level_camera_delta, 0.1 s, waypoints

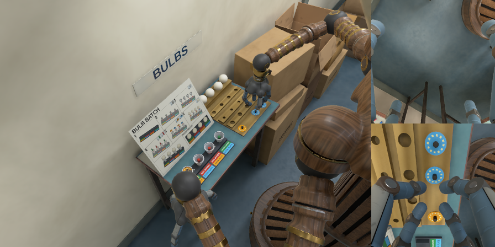R 264 1126 1003, -1 100 0, 8 0 -100, 39, tips 0 -29 179, 29 0 179, 0 29 179, -29 0 179. L -75 957 315, 0 100 0, 67 0 75, 195, tips 0 110 179, 110 0 179, 0 -110 179, -110 0 179. Base. Camera 1219, -9 78 62, 99 11 0

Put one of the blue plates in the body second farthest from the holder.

R542514542500500499501t500500500i500500500m500500500r500500500 L500500500500500500500 B500500500
